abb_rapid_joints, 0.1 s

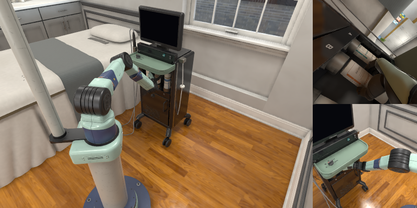R joints -75 91 -26 56 -7 -61 -60, 366 756 666, 70 71 0, -71 70 0, 44, tips 17 17 124, 21 76 125, 4 76 125, -13 76 121, -28 72 109. Camera 217 -652 1449, 8 79 -61, 100 -10 0
MoveAbsJ [-75.2,91.4,-26.0,56.3,-7.0,-60.9,-60.5], vmax, fine, tool0;
g_MoveTo 43.8;
Set_thumb [17.3,17.1,124.4];
Set_index [20.8,76.0,125.3];
Set_middle [3.9,75.8,124.9];
Set_ring [-12.6,76.1,121.4];
Set_little [-27.5,72.0,109.4];

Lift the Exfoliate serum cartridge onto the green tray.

MoveAbsJ [-75.7,90.8,-25.9,57.9,-6.7,-61.8,-60.8], vmax, fine, tool0;
g_MoveTo 29.0;
Set_thumb [17.2,55.1,112.3];
Set_index [20.2,55.0,120.3];
Set_middle [4.3,64.2,121.9];
Set_ring [-12.7,72.0,120.3];
Set_little [-26.8,70.1,109.4];
